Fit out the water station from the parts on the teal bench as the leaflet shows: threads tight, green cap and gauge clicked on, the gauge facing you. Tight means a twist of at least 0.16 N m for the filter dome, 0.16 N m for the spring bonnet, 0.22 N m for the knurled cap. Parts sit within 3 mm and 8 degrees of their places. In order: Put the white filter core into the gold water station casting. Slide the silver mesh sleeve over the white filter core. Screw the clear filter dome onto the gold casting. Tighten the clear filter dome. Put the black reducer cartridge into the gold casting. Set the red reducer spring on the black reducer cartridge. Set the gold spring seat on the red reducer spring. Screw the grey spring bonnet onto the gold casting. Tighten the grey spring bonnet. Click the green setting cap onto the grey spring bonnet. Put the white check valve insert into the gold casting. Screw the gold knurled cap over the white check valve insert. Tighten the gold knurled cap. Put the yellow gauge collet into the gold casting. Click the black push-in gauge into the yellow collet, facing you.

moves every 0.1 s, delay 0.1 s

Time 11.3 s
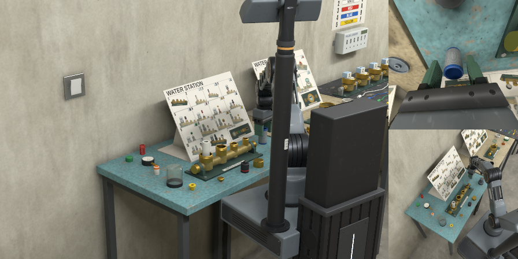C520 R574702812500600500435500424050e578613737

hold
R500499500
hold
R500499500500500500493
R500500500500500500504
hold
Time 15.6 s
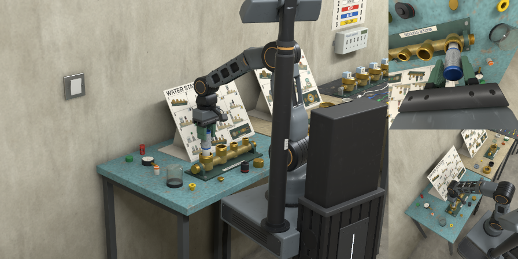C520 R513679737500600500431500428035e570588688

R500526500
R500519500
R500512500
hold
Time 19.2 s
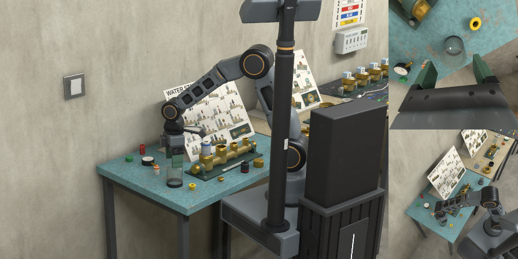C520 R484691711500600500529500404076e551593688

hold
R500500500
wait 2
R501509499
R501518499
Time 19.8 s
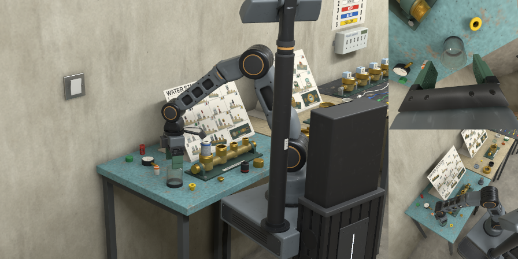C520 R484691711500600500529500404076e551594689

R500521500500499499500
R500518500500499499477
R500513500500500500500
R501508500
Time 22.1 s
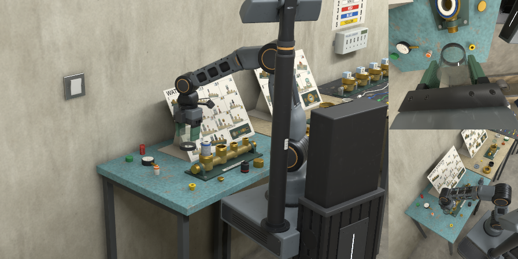C520 R499669724500600500581500441058e568588686

R523486521500469500500
R522489521501469500500
R521494521501471500500
R520498518500474500500
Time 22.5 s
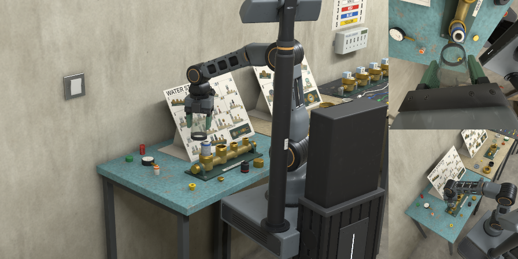C520 R507664732500600500598500478058e572588685

R514504513500481499500
R508508508501489499500
R503509503501495500500
R501506501
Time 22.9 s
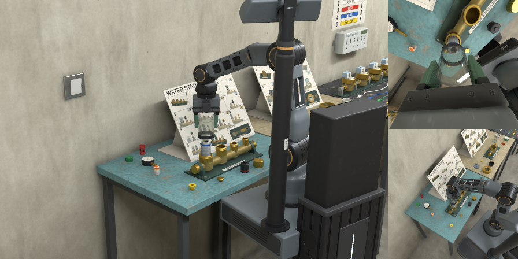C520 R513667737500600500600500503058e573588685

R500503500
R500501500
hold
hold
hold
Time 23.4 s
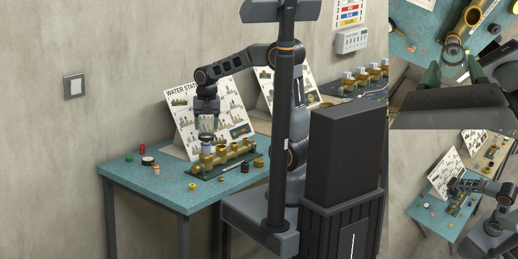C520 R513668737500600500600500503058e573588686

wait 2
R500505500
R500510500
R500516501
R500520501
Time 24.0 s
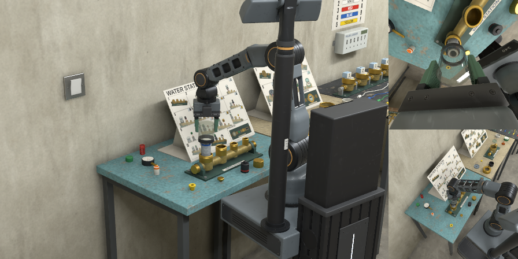C520 R513671737500600500600500503058e572588686

R500523500
R500522500
R500518500
R500512500
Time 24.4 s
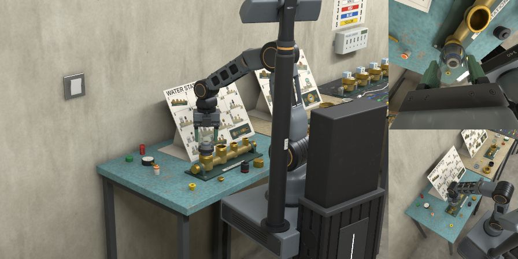C520 R513681737500600500600500503058e569589689

R500508500
R500507500
R500504500
R500501501500499500500
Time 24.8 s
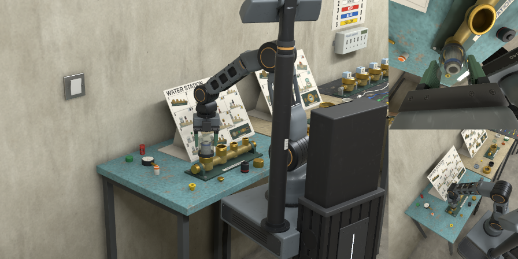C520 R513684737500600500600500503058e567589691

hold
hold
hold
R500501500500507500500
R500501500500516500500
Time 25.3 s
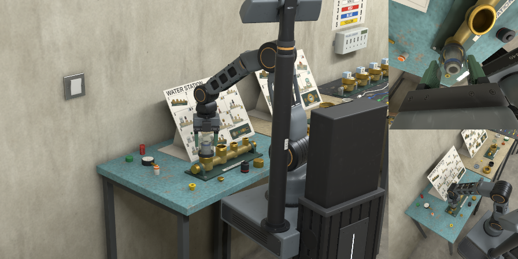C520 R513684737500600500600500503058e567589691

R500501500500532500500
R500501500500547500500
R500501500500553500500
R500501500500554500500
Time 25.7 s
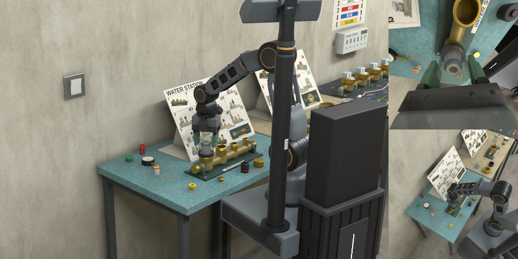C520 R513684737500600500591500458058e567589690

R500501500500554500500
R500501500500554500500
R500501500500554500500
R500501500500554500500
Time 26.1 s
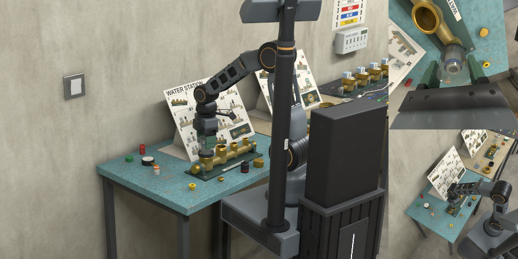C520 R513684737500600500532500405058e567589691

R500501500500555500500
R500501501500555500500
R500501501500555500500
R500501501500554500500
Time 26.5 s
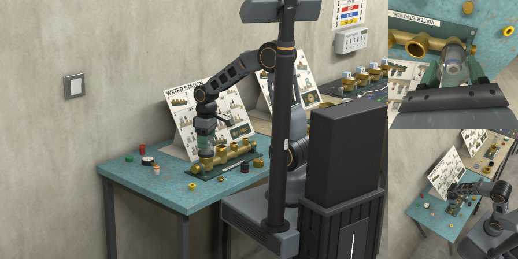C520 R513684737500600500452500412058e567589691

R500501501500554500500
R500501501500555500500
R500501501500554500500
R500500501500554500500
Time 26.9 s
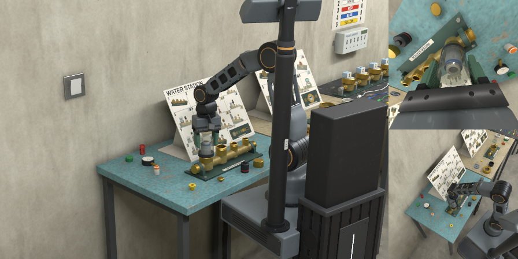C520 R513684737500600500403500476058e567589691

R500500501500554500500
R500500501500554500500
R500500501500554500500
R500500501500554500500
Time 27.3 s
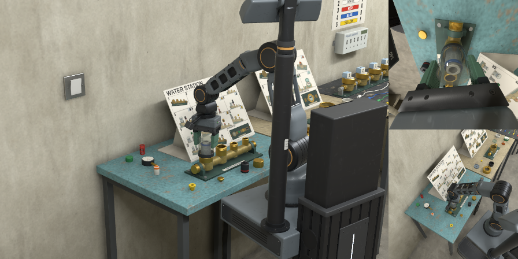C520 R513685737500600500416500554058e567589691

R500500501500554500500
R500500501500555500500
R500500501500555500500
R500500500500553500510
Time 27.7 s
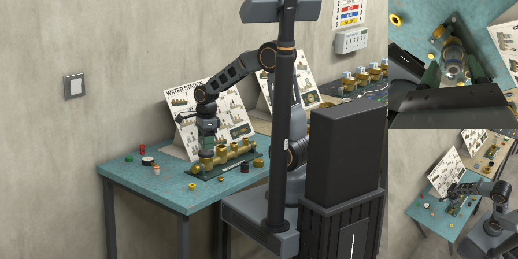C520 R513685737500600500482500598058e567589691

R500500500500543500509
R500500500500530500500
R500500500500516500500
hold
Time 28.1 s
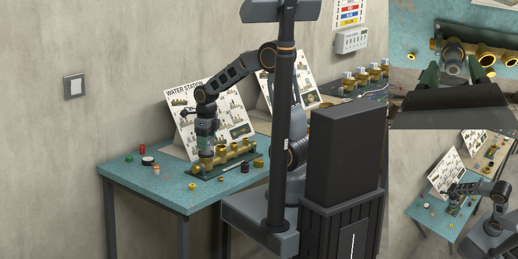C520 R513685737500600500545500589065e567589691

hold
hold
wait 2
R500500501500479500500
R500500501500458500500
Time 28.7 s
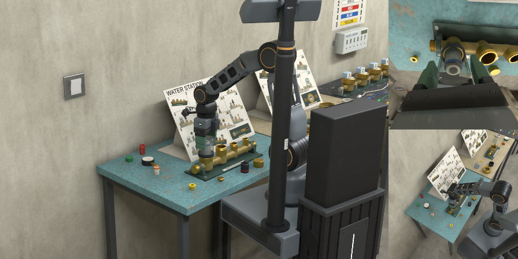C520 R513685737500600500549500587067e567589691

R500500500500450500500
R500500499500450500500
R500500500500450500500
R500500500500449500500
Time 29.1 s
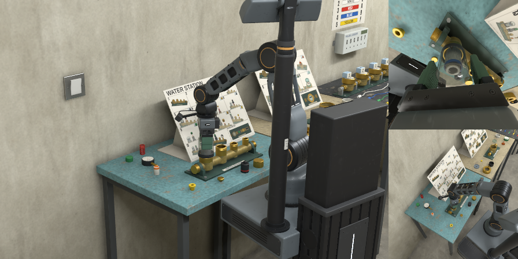C520 R513685737500600500482500598067e567589691

R500500500500449500500
R500500500500450500500
R500500500500451500500
R501500500500450500500
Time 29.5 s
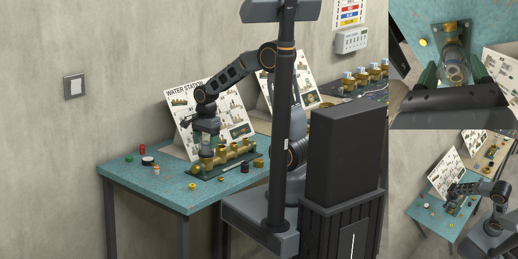C520 R513685737500600500418500558067e567589691

R501500500500449500500
R500500500500450500500
R499500500500451500500
R500500500500450500500
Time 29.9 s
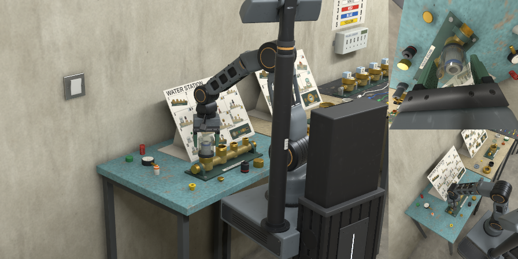C520 R513685737500600500401500485067e567589691

R500499500500450500500
R500499501500450500500
R500500500500449500500
R500501500500449500500
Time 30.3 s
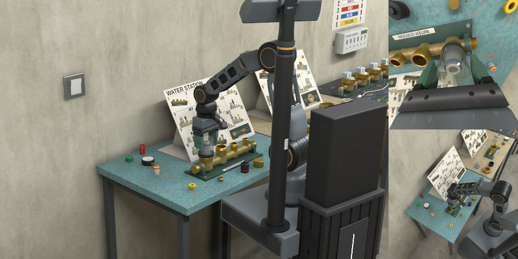C520 R513684737500600500439500421067e567589691

R500500500500450500500
R500500500500450500500
R500500500500450500500
R500500500500450500500
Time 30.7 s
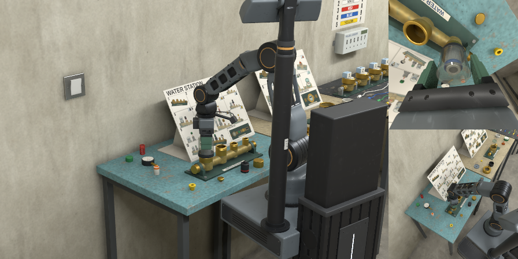C520 R513685737500600500512500401067e567589691

R500500500500450500500
R501500500500452500486
R501500500500460500500
R500500500500471500500
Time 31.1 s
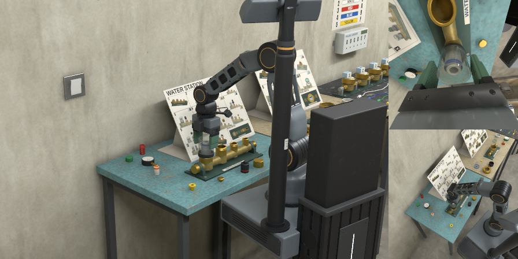C520 R513685737500600500577499436067e567589691

R500500500500485500500
R500500500500495501500
hold
hold
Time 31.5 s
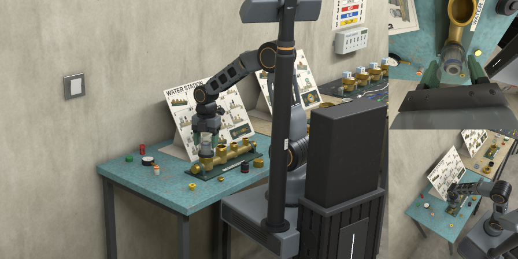C520 R513685737500600500592499460058e567589691

R500500500500500500492
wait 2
R500500500500522500500
R500500500500543500500
R500500500500550500500
R500499501500550500500
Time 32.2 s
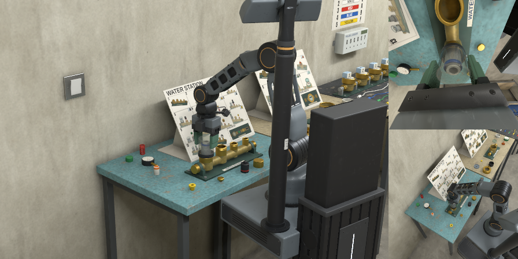C520 R513685737500600500568499426058e567589691

R500499501500551500500
R500499500500550500500
R500499500500550500500
R500499500500550500500
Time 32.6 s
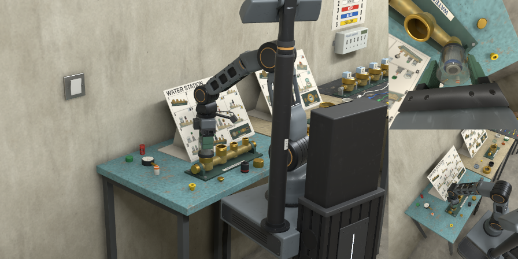C520 R513685737500600500507500400058e567589691

R500499500500550500500
R500499501500551500500
R500499501500551500500
R500499501500550500500
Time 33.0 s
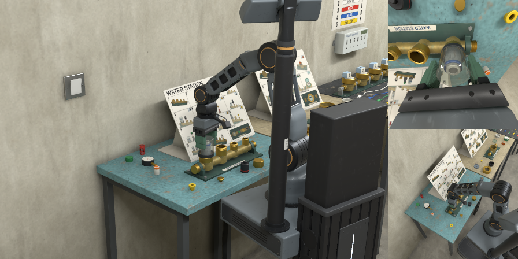C520 R513685737500600500435500424058e567589691

R500499500500550500500
R500499500500551500500
R500499500499551500500
R500499500499550500500
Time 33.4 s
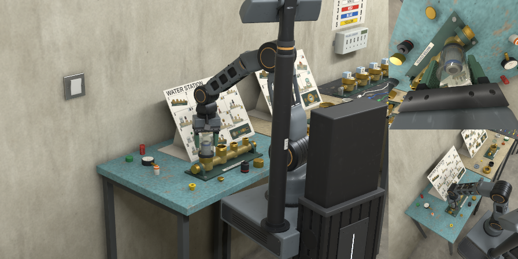C520 R513685737500600500400500490058e567589691

R500499500499550500500
R500499500499550500500
R500499500499550500500
R500499500499550500500
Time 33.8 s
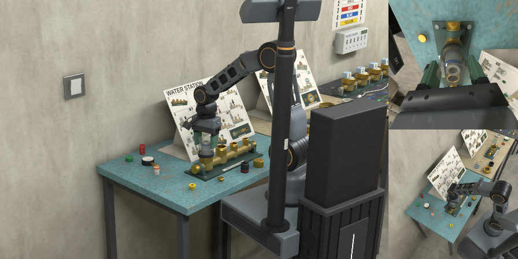C520 R513685737500600500422500562058e567589691

R500498500499551500500
R500498500499551500500
R500498500499550500500
R500498500499549500510
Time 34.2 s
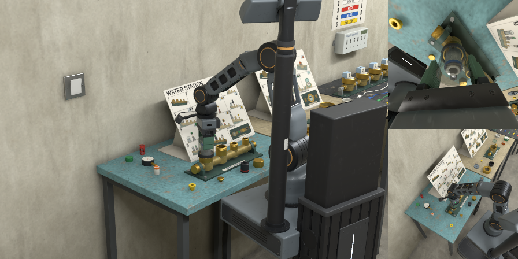C520 R513685737500600500487500599058e567589691

R500498500500540501509
R500498500500529501500
R500498500499515500500
R500500500499505500500
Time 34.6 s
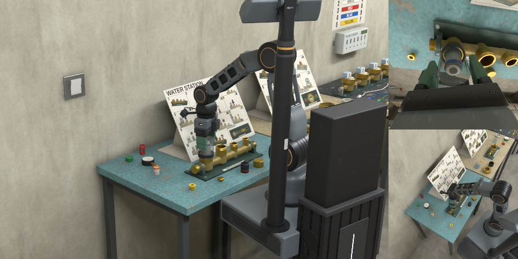C520 R513685737500600501546500589068e567589690

hold
hold
hold
hold
R500500500500478500500
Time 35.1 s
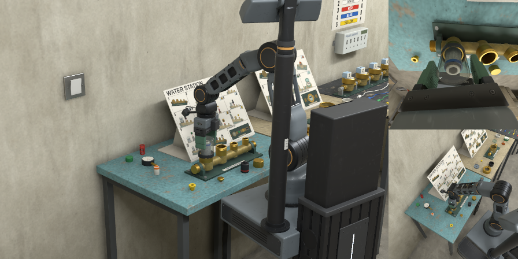C520 R513685737500600500550500587067e567589691

R500500500500457500500
R500500500500451500500
R500500500500450500500
R500500500500450500500
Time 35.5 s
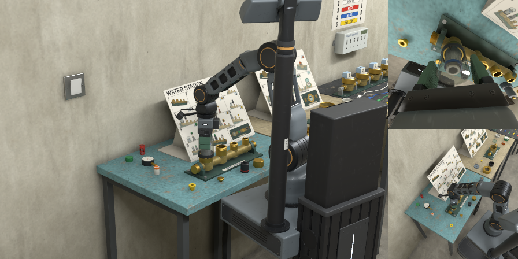C520 R513685737500600500501500600067e567589691

R500500500500450500500
R501500500500450500500
R501500500500451500500
R500500500500450500500
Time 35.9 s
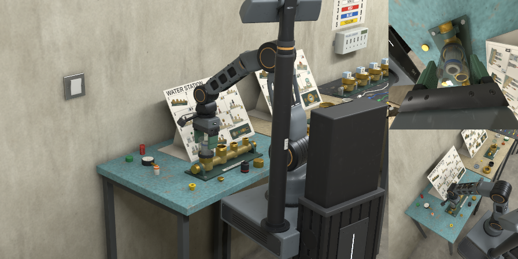C520 R513685737500600500431500573067e567589691

R500500500500449500500
R500500500500450500500
R500500500500451500500
R500500500500450500500
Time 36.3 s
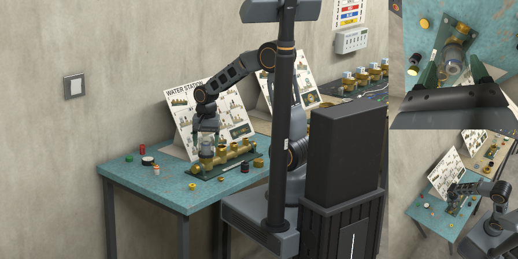C520 R513685737500600500400500505067e567589691

R500500500500450500500
R500500500500450500500
R500500500500450500500
R500500500500451500500
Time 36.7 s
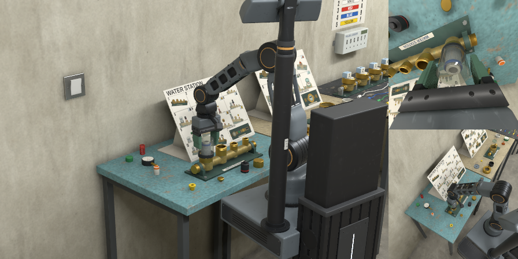C520 R513685737500600500425500434067e567589691

R500499501500450500500
R500499501500449500500
R500500500500450500500
R500500500500450500500
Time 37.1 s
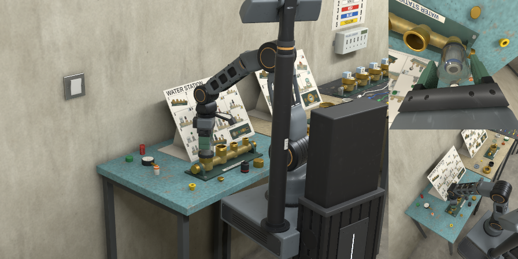C520 R513684737500600500492500400067e567589691

R500500500500450500500
R500500500500450500500
R500500500500452500486
R500500500500460500500
